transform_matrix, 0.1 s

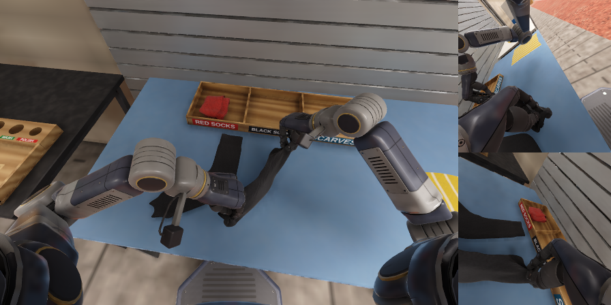R 463 -173 906, 1 0 -100, 83 55 0, 0, tips 17 36 125, 22 51 126, 7 51 126, -12 47 121, -28 49 109. L 259 3 905, 1 0 -100, -7 100 -1, 0, tips 17 -50 122, 24 -61 127, 4 -43 121, -13 -47 122, -27 -49 109. Base. Head 0 55. Camera 105 -1 1378, 57 0 -82, 0 -100 0
right matrix: -0.555 0.832 0.005 0.463 0.832 0.555 0.000 -0.173 -0.003 0.005 -1.000 0.906; gripper: 0.000; thumb: 0.017 0.036 0.125; index: 0.022 0.051 0.126; middle: 0.007 0.051 0.126; ring: -0.012 0.047 0.121; little: -0.028 0.049 0.109
left matrix: -0.997 -0.071 0.005 0.259 -0.071 0.997 -0.005 0.003 -0.005 -0.005 -1.000 0.905; gripper: 0.000; thumb: 0.017 -0.050 0.122; index: 0.024 -0.061 0.127; middle: 0.004 -0.043 0.121; ring: -0.013 -0.047 0.122; little: -0.027 -0.049 0.109
base: 0.000 0.000 0.000
head: -0.001 0.961

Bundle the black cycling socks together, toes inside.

right matrix: -0.543 0.840 0.004 0.466 0.840 0.543 0.001 -0.126 -0.002 0.004 -1.000 0.904; thumb: 0.020 0.075 0.106; index: 0.018 0.029 0.116; middle: 0.005 0.040 0.120
left matrix: -0.998 -0.066 -0.004 0.264 -0.066 0.998 0.003 0.053 0.004 0.003 -1.000 0.902; thumb: 0.019 -0.076 0.105; index: 0.019 -0.035 0.116; middle: 0.005 -0.043 0.121
